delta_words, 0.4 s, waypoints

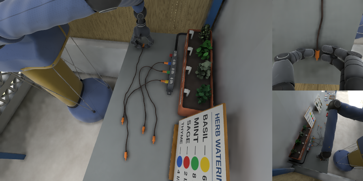R -27 772 780, 0 100 -1, -97 0 24, 20, tips 0 -22 159, 15 21 160, -15 21 160. Base. Camera 785, -9 88 47, 99 10 0

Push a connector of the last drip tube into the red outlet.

R right 1 down 6 tipaway 0 close 13t500505500i500492500m500492500 B500500500
